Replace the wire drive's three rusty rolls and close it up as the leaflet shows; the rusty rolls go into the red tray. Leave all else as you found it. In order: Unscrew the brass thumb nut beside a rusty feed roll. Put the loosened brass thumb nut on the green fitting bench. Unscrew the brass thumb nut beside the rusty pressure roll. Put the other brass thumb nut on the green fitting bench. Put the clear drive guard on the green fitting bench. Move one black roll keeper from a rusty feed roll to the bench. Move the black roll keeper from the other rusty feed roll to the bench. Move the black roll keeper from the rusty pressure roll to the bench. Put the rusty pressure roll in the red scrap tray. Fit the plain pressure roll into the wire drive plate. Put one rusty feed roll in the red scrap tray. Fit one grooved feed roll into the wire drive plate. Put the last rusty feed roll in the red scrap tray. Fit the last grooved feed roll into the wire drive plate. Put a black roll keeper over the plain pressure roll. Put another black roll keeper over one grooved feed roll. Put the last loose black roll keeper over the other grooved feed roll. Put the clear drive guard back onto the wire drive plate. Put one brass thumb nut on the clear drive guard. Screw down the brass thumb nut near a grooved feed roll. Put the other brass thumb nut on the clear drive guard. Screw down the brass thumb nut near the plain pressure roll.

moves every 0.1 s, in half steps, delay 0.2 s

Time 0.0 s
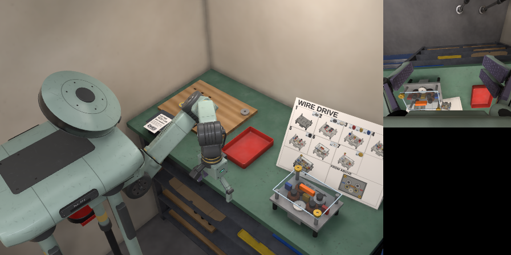C541 R491766477500600500438500579120e480744557

hold
R500502500
Re502496504
Re503490506
Re503486508
Re505484510
Re505482510
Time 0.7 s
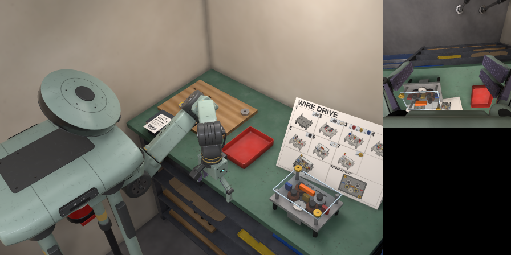C541 R491766477500600500438500578120e481743558

Re505480510
Re505482510
Re505484507
R500498500e503486506
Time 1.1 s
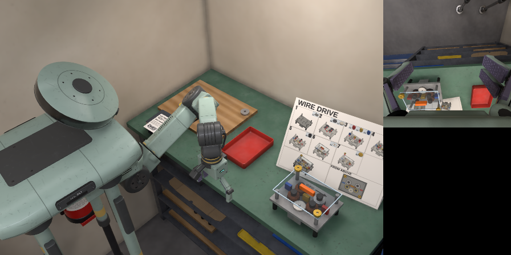C541 R491766477500600500438500578120e482739560

Re502490504
hold
hold
hold
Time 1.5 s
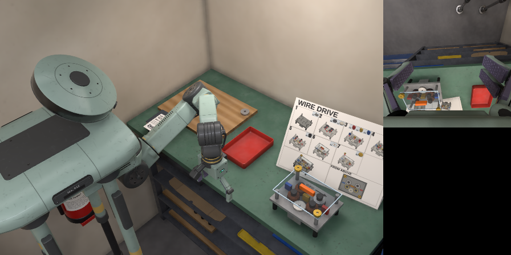C541 R491766477500600500438500578120e482736561

hold
hold
R524502498500508500460
R552506496500518500460
R579510494500526500460e516510482
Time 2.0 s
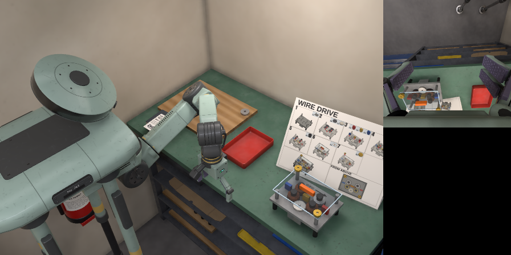C541 R491766477500600500439500579120e483737560

R594512492500532500460e510498480
R602512493500534500460
R604514493500536497460
R603516491500536497460e517500467
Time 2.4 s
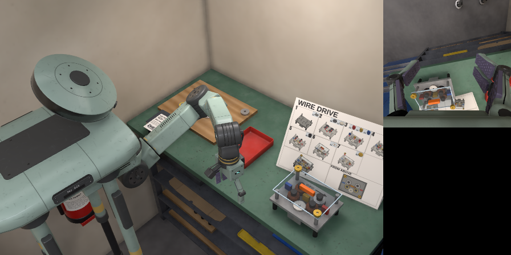C541 R506768475499600500453500588097e486738557

R604516493500536497462e514492464
R604516493500534497500
R604520493500536497500
R603522491500536497500
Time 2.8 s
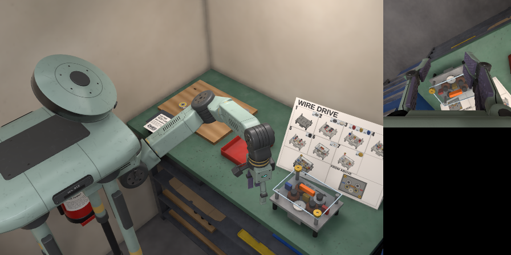C541 R528771474499600500478500597060e490740550

R602520493500534497500
R603524491500534497500
R600530491500536497500
R597536491498536496500
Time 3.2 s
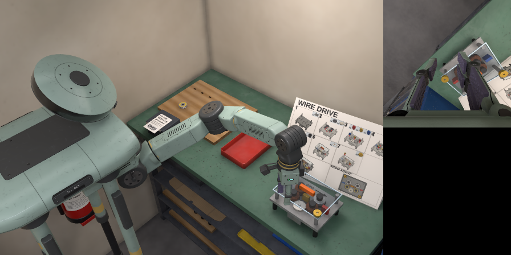C541 R550775472499600500503500600040e496744538

R587540493498532496500
R562542494500526497500
R534538496500516497500
R515522498501508496500
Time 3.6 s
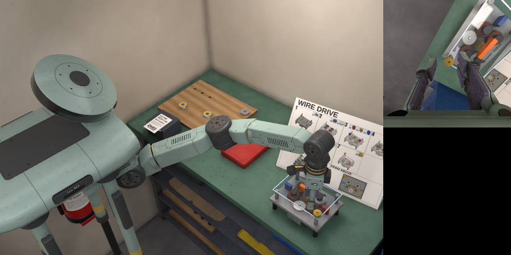C541 R570782471499600500528501596040e500748521

hold
R500500500
hold
hold
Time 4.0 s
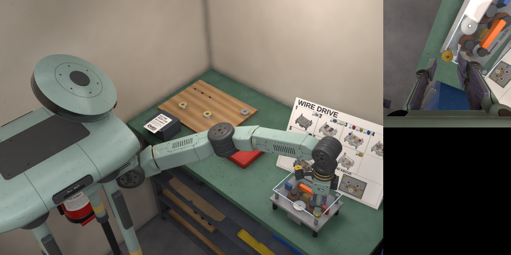C541 R574787470500600500536500593040e501750517

R501512501500506500500
R501526501500512500500
R501534501
R500534500
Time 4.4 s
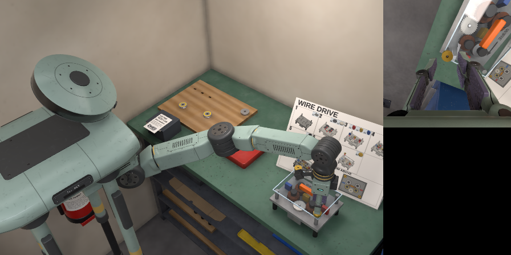C541 R574788470500600500537500593040e501751518

R499532499
R500526500
R500518500
R500510500
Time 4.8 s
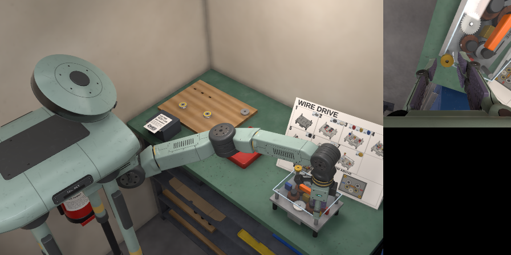C541 R574795471500600500540500592040e502754521

hold
R500502500
R500502500499500501478
R500500500
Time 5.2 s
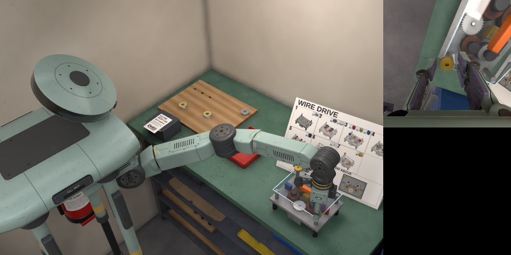C541 R575798471500600500540500592040e502756522

hold
hold
hold
hold
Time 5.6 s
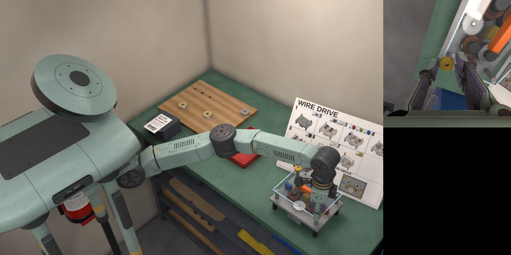C541 R575798471500600500540500592029e502756521

hold
hold
hold
hold
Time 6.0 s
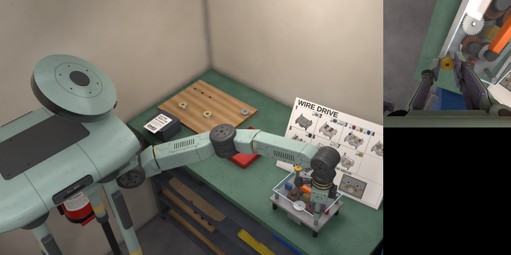C541 R574798471500600500540501592026e502756521

R501498501501456499500
R501498501501410499500
R501498501501390499500
R501498501500386500500
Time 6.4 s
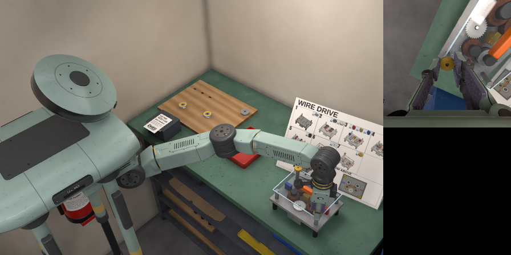C541 R574798470500600500520500598026e502756521

R501498501500390500500
R501498501500390500500
R501498501500390500500
R501498501501386501500
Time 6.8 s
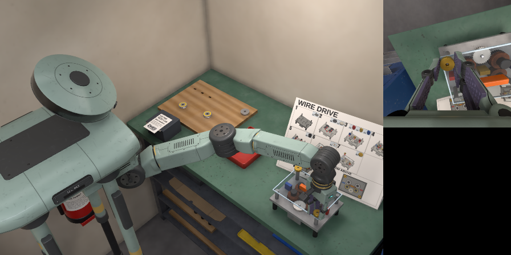C541 R575798470500600499443500582026e502755522

R501498501501386501500
R501498501500388500500
R501498501500390500500
R501498501500388500500
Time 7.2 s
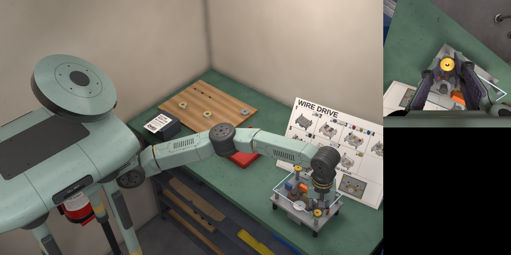C541 R575798470500600499401500513026e502754521

R500498500501390501500
R500498500501388501500
R500498500500388500500
R500498500500388500500
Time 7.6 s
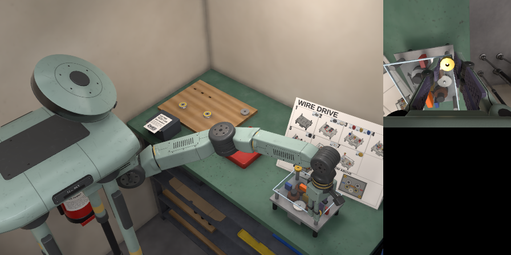C541 R575798471500600500422500437026e502754521

R500498500500390500500
R500498500500388500500
R500498500500388500500
R500498500500386500500
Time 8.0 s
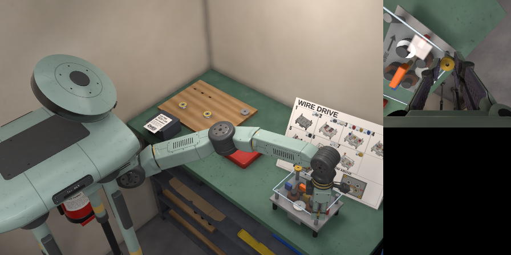C541 R575798471500600500492500400026e502753522

R500498500500388500500e500500500
R500498500500392500500
R500498500500388500500
R500498500500386500500
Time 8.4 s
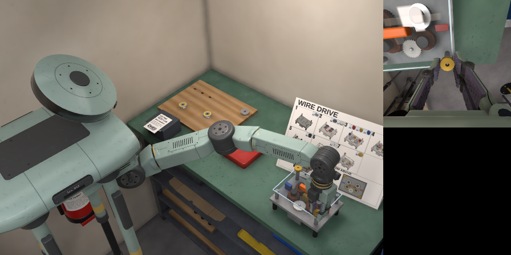C541 R575798471500600500567500426026e501752522

R500498500500390500500
R500498500500388500500
R501498499500388500500
R501498499500398500500
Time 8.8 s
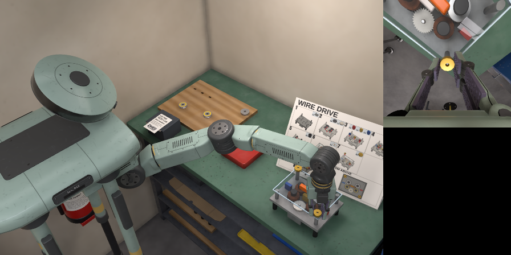C541 R574798471500600500600500500026e501751522

R500498500500434500500
R501498501500476500500
hold
hold
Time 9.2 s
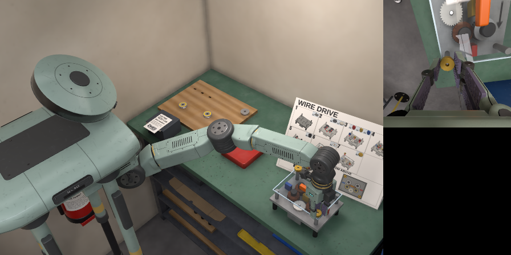C541 R574798471500600500583500556026e501750522

R500498500500502500515
R500498500500512500510
R500500500500550500500
R500502500500588500500
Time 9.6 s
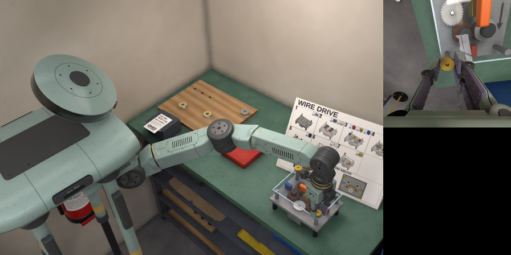C541 R575798471501600500583500555029e501750522

R500500500500606500500
R500500500501610501500
R500500500501612501500
R500500500500612500500
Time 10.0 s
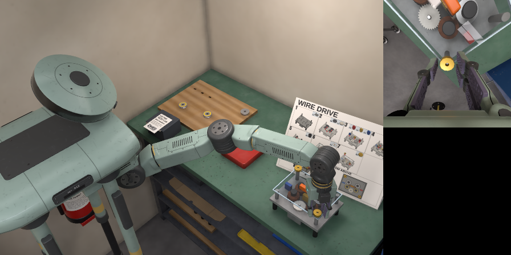C541 R575798471500600500600500495036e501751522

R500500500500612500500
R500502500500612500500
R500502500500612500500
R501500501500614500500
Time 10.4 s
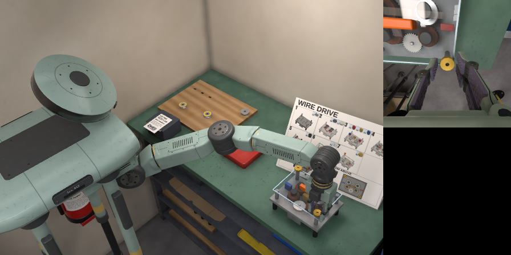C541 R575798471500600500565500424036e501752521

R501498501500612500500
R500500500500610500500
R500500500500610500500
R500500500500610500500
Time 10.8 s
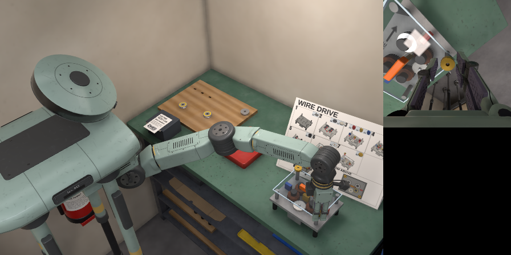C541 R575798471500600500488500401036e502753521

R501500499500614500500
R501500499500612500500
R500500500500610500500
R500500500500612500500
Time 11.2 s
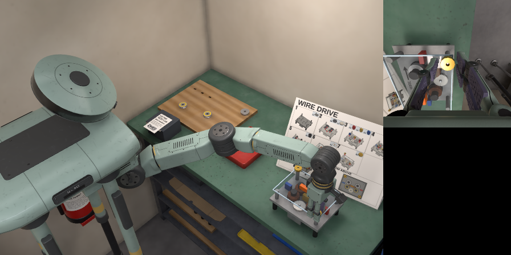C541 R575798471500600500419500441036e502753521

R500500500500612500500
R500500500500610500500
R500500500500610500500
R500500500500612500500
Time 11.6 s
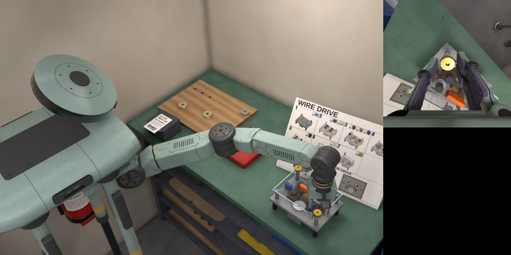C541 R575798471500600500402500519036e502754521

R499500499500612500500
R499500499500612500500
R500500500500610500500
R500500500500610500500
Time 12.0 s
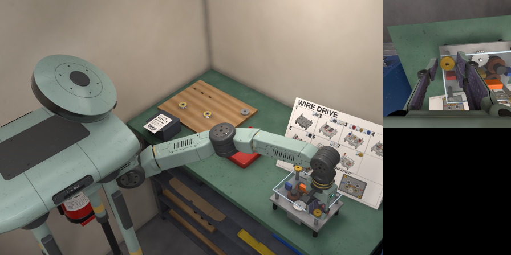C541 R575798470500600500448500585036e502755521

R500500500500610500500
R500500500500604500482
R500500500500562500500
R500500500500514500500
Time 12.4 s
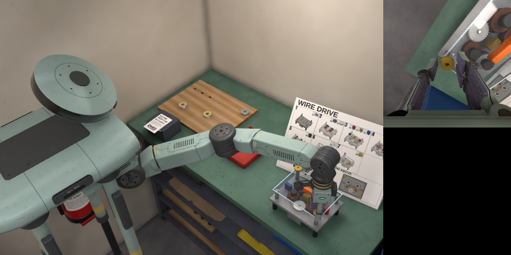C541 R575798471500600500526500597036e502755521

R500500500500456500500
R500500500500412500500
R500500500500390500500
R501500501500388500500
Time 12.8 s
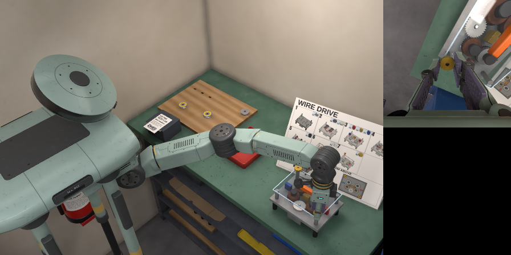C541 R575798470500600500512500599027e502755522

R501500501501388501500
R501500501501388501500
R500500500500388500500
R500500500500388500500e501504501
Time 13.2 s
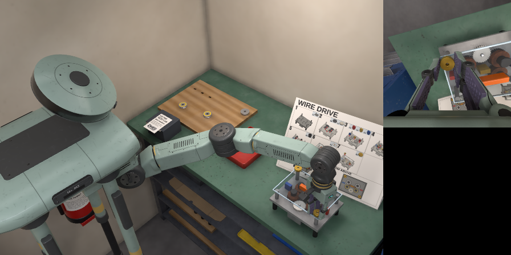C541 R575798470500600500444500583026e502754521

R500500500500388500500
R500500500500388500500
R500500500500388500500
R500500500500390500500
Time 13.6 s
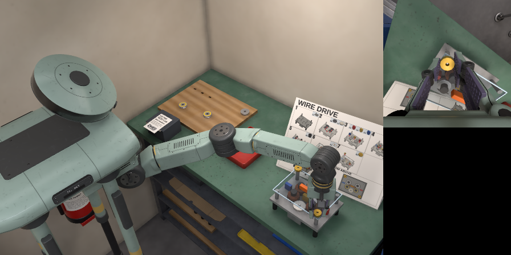C541 R575798471500600500401500514026e502755521

R500500500500390500500
R500500500500390500500
R500500500500388500500
R500500500500390500500
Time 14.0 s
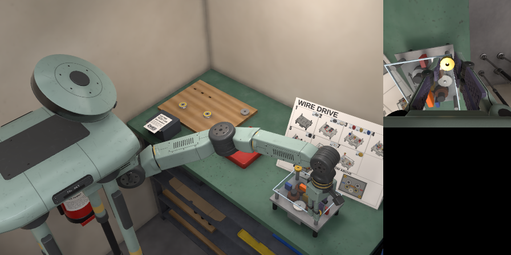C541 R575798471500600500422500438026e502754522

R500500500500390500500
R500500500500386500500
R500500500499388501500
R500500500499390501500
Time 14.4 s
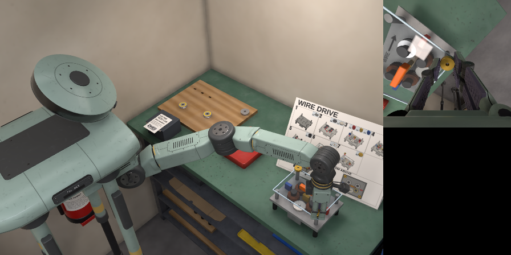C541 R575798471500600500493500400026e502753522

R500500500500388500500
R500500500500390500500
R500500500500388500500
R500500500500388500500
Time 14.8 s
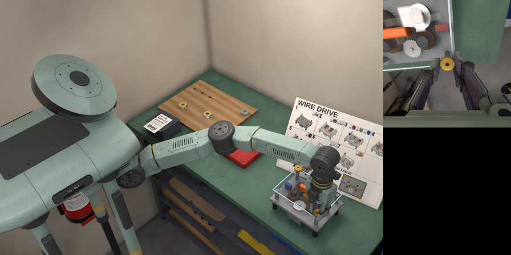C541 R574798471500600500567500426026e501752522

R500500500500388500500
R500500500500388500500
R500500500500388500500
R501500501500396500500
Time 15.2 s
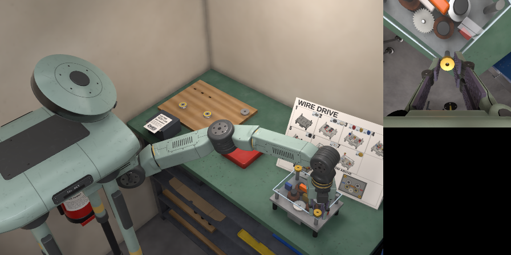C541 R574798471500600500600500499026e501751522

R501500501500432500500
hold
R500500500500496500500
hold
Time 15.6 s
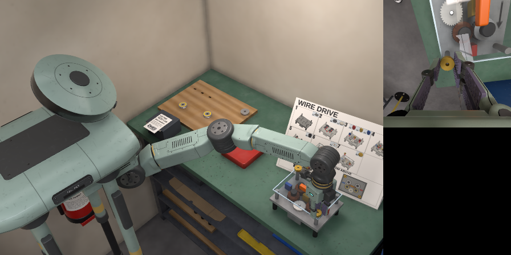C541 R574798470500600500583500556026e501750521

hold
R501500501500502500515
R501500501500512500510
R500500500500550500500
R499500499500588500500
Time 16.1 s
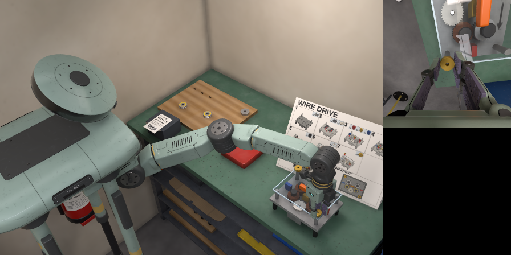C541 R575798471500600500583500556027e501750521

R500500500500608500500
R500500500500612500500
R500500500500612500500
R500500500500612500500
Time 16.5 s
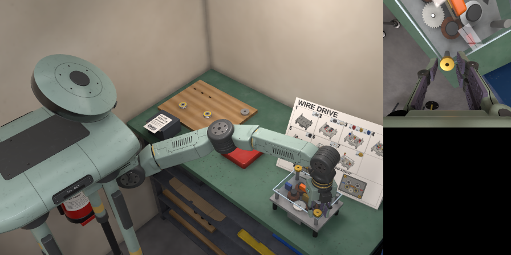C541 R575798471500600500600500505036e501751521

R500500500500610500500
R500500500500610500500
R500500500500612500500
R500500500500612500500
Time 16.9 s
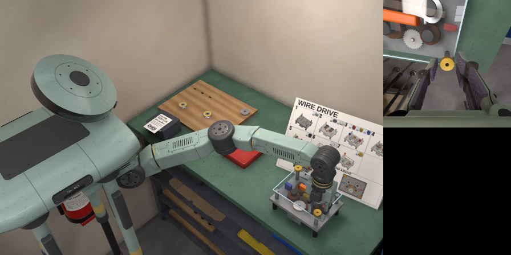C541 R575797471500600500572500431036e501752521

R500500500500612500500
R500500500499612499500
R500500500499610499500
R501500501500612500500
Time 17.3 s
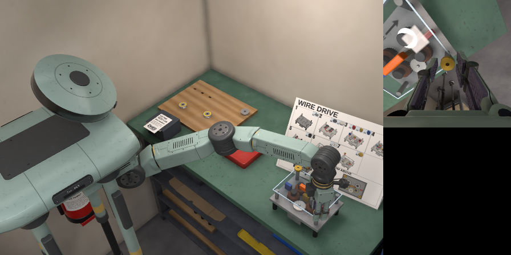C541 R575798471500600500498500400036e502752521

R501500499500612500500
R501500499500610500500
R500500500500612500500
R500500500500612500500
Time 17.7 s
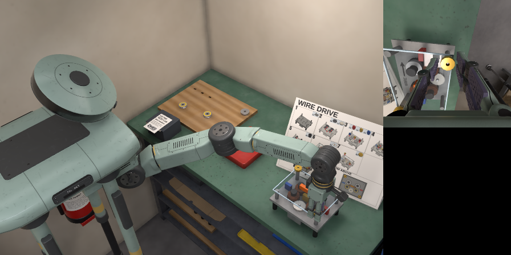C541 R575798471500600500419500441036e502753521

R500502500500612500500
R500502500500610500500
R500500500500612500500
R500498500500612500500
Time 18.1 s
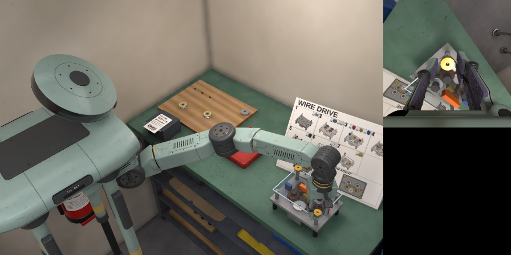C541 R575798471500600500400500508036e502754521

R499500499500612500500
R499500499500610500500
R500500500500610500500
R500500500500612500500
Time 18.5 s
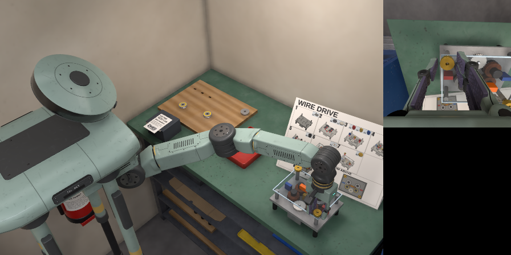C541 R575798471500600500439500579036e502754521

R500500500500612500500
R500500500500604500482
R500500500500564500500
R500500500500514500500
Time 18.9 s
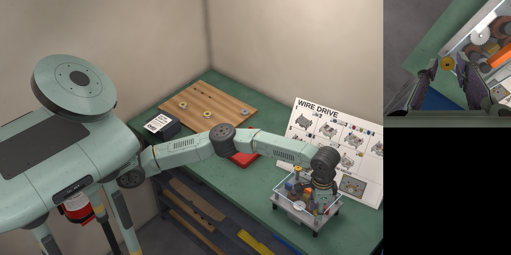C541 R575798470500600500525500597036e502755521

R500500500500456500500
R501500501500412500500
R501500501500390500500
R501500501500386500500
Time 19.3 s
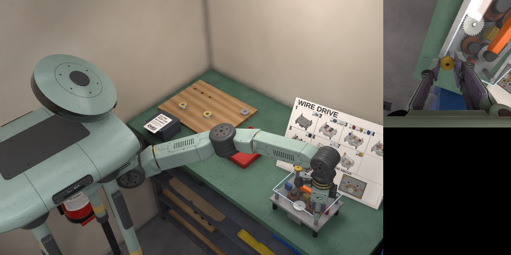C541 R575798470500600500530500595027e502755521

R501500501500386500500
R500500500500388500500e501504501
R500500500500390500500
R500500500500390500500
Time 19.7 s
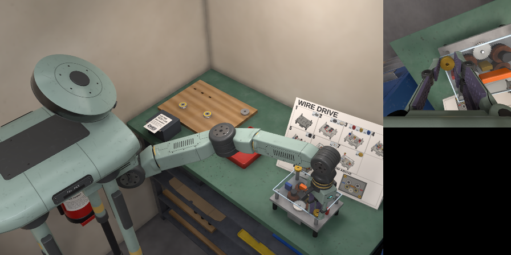C541 R575798470500600500451500587026e502754521

R501500501500388500500
R500500500500388500500
R500500500500388500500
R500500500500390500500
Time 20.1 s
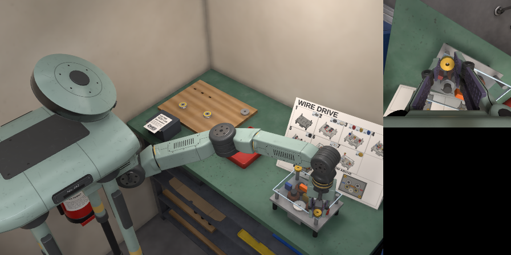C541 R575798471500600500403500525026e502754521

R500500500500388500500
R500500500500390500500
R500500500500388500500
R500500500500388500500
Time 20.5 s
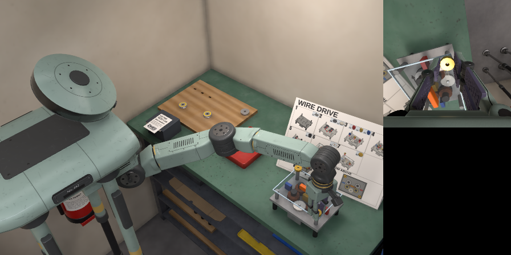C541 R575798471500600500416500446026e502754521

R500500500500388500500
R500500500500390500500
R500500500500388500500
R500500500500386500500
